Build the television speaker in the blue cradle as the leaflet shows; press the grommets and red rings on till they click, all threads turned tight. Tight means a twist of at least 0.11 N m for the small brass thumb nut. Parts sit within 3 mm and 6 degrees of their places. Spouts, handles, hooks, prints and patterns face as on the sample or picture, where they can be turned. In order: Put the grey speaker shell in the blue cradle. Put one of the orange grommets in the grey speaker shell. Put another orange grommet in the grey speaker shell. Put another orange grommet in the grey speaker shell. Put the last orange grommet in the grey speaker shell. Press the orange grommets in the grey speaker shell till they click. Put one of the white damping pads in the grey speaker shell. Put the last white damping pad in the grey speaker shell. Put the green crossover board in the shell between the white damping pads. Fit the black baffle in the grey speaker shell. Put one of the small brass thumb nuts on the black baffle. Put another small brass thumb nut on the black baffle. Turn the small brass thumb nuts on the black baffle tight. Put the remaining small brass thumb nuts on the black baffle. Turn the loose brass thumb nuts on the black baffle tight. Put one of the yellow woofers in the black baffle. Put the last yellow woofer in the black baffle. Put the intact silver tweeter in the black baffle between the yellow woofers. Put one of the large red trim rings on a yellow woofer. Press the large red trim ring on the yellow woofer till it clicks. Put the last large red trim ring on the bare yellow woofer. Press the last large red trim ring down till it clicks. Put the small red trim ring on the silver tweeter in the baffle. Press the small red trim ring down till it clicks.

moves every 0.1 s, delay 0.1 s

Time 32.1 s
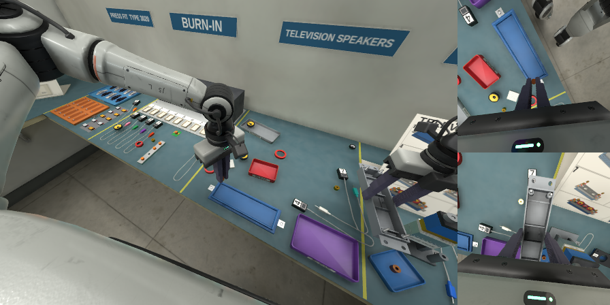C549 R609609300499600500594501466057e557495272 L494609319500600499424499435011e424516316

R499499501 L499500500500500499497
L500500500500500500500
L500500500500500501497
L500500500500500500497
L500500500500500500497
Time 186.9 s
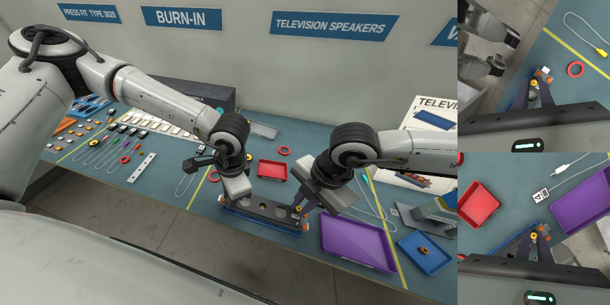C549 R551614295500600500539500408016e613525259 L501614301500600500460500592023e431524319

R500500500500511500500 L500500500500456500500e500497500
L499500500500446500500
R500500500500496500500 L500500500500445500500
R500500500500477500500 L500500500500445500500e502496499
R500500501500456500500 L500500500500445500500
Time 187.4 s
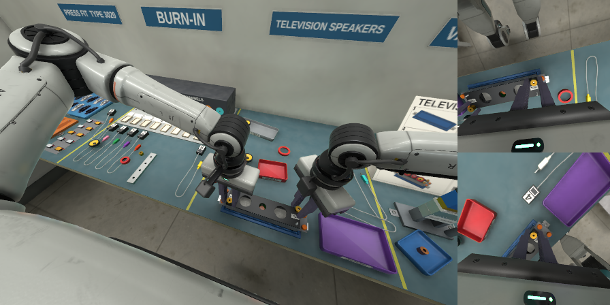C549 R551615295500600500527500404023e613525259 L501615301500600500405500530023e431524319

R500500500500446500500 L500500500500445500500
R500500500500445500500e500499500 L500500500500445500500
R500500500500445500500 L500500500500445500500
R500500500500445500500 L500500500500445500500e499496500
R501500500500445500500 L500500500500445500500
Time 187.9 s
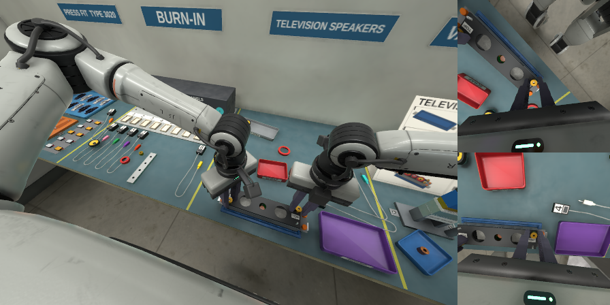C549 R551615295500600500596500472023e613526259 L500615301500600500426500432023e432522319

R501500500500445500500 L501500500500445500500
R500500500500445501500 L500500500500445500500e500496499
R499500500500445501500e499500500 L500500500500444499500
R499500500500445500500 L500500499500445500500
R500499500500444500500 L500500500500445500500
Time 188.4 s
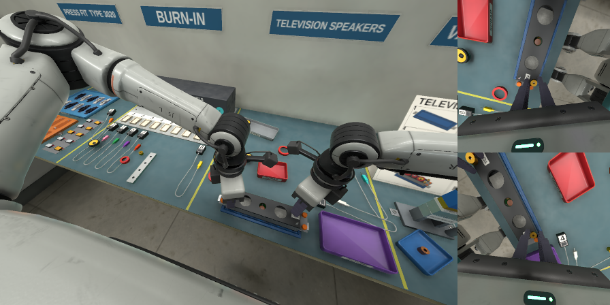C549 R551614295500600500573500569023e614527258 L501614301500600500522500402023e432520318

R500500500500444500500 L500500501500445500500e501496499
R500500500500445500500 L500500500500445500500
R500500500500445500500e500499500 L500500500500445500500
R500500500500445500500 L500500500500445500500
R500500500500445500500 L500500500500445500500
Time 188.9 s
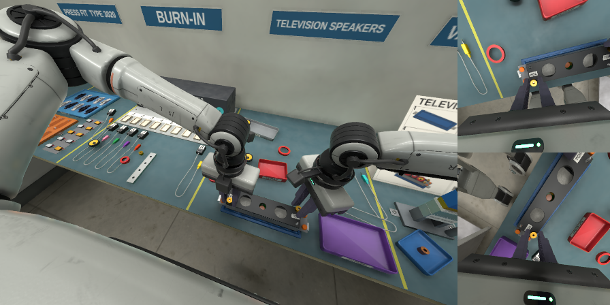C549 R551614295500600500476500597023e614527258 L501614302500600500595500470023e433519318

R500500500500445500500 L500500500500448500490e501495499
R500500500500445500500 L500500500500468500500
R500500500500445500500e500499500 L500500500500489500500
R500500500500445500500
R500500500500449500500
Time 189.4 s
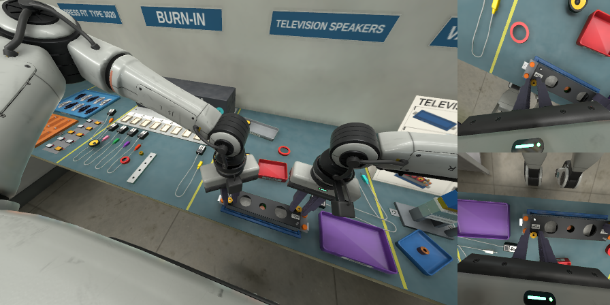C549 R551614295500600500404500528023e614528258 L501614302500600500596500529016e433517318

R500501500500468500500 L500500500500500500496
R500500500
R500500500500498499500
R500500500500500499490
hold
